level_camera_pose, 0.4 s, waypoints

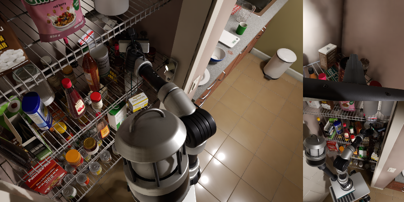R -36 652 813, -6 29 96, 100 0 6, 0. Camera 1248, 7 84 54, 100 -8 0
R491663453494529596600500506000

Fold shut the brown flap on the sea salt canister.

R492668453494529596600500506000
